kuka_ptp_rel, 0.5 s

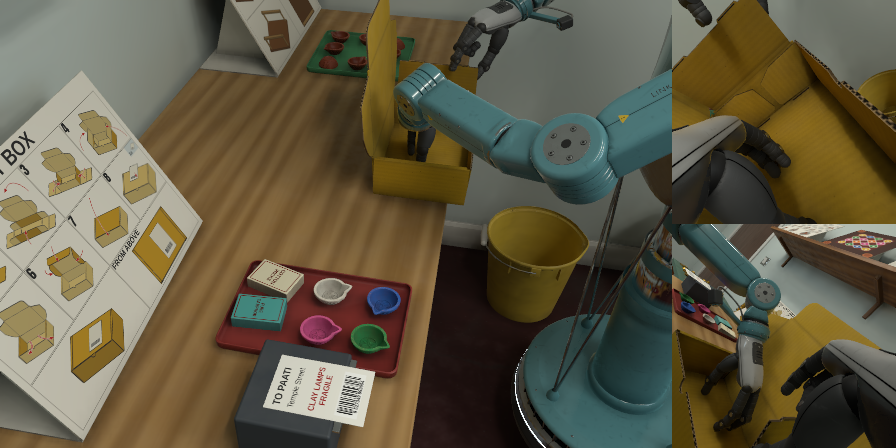R joints 41 56 -58 128 28 -33 33, 451 -100 149, 34 34 -88, 62 63 48, 37, tips 14 12 124, 15 84 125, 6 43 74. L joints 57 17 -62 70 74 -60 -43, 516 22 17, 0 0 -100, -18 98 0, 56, tips 15 -12 124, 21 -85 125, 4 -83 125. Torso joints 315. Base. Camera 443 1048 700, 17 -75 -64, -98 -22 0

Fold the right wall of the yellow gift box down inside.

R: PTP_REL {A1 -4.01, A2 2.28, A3 1.93, A4 3.17, A5 -3.53, A6 0.03, A7 2.45}
R: GRIP(39.3)
R: SET_thumb({thumb_x 0.3, thumb_y -3.3, thumb_z 1.0})
L: PTP_REL {A1 0.01, A2 -0.03, A3 0.01, A4 -0.11, A5 0.05, A6 0.00, A7 -0.09}
L: GRIP(58.0)
